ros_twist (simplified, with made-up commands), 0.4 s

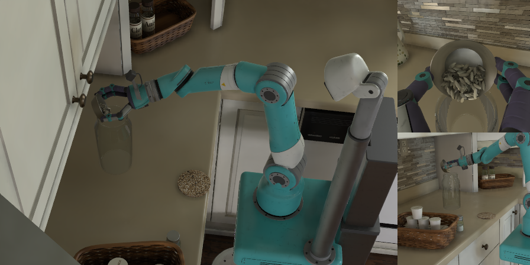R 567 -18 242, 91 33 -24, 34 -94 0, 65, tips 0 -41 122, 10 40 123, -10 36 123. Camera 231 1168 1533, 4 -66 -75, -99 -11 4

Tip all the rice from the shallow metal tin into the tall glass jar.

twist: {linear: {x: -0.009, y: -0.002, z: 0.007}, angular: {x: 0.12, y: -0.31, z: 0.00}}
gripper: {position: 0.050}
thumb: {thumb_x: 0.000, thumb_y: 0.000, thumb_z: 0.000}
index: {index_x: 0.000, index_y: 0.000, index_z: 0.000}
middle: {middle_x: 0.000, middle_y: 0.000, middle_z: 0.000}
